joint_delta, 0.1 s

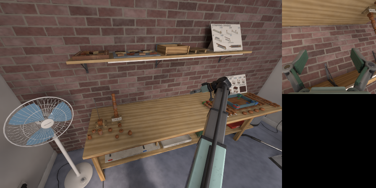R joints 50 105 167 177 49 -92 123, 704 -506 413, 67 38 -64, -34 92 19, 96. Torso joints 598. Base. Camera 42 147 872, 83 -22 -51, -26 -97 0

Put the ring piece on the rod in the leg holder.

R453485492492463529403496 B500500500
